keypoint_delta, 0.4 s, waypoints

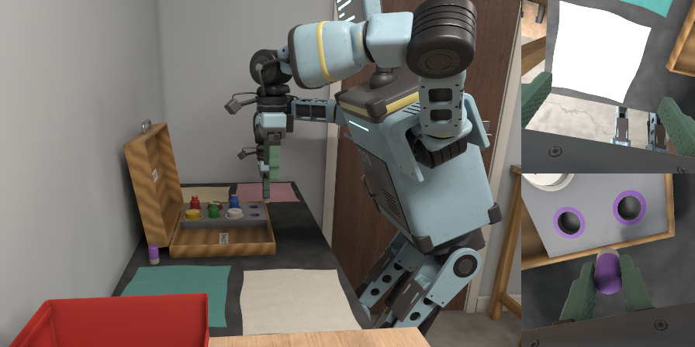R 20 428 1230, 0 100 0, -7 0 100, 25. L 23 211 778, 0 100 0, -7 0 100, 110. Base. Camera 1332, 0 28 96, 100 0 0

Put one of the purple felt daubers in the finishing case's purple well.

R459510531499499506500499497 L500500500 B500500500
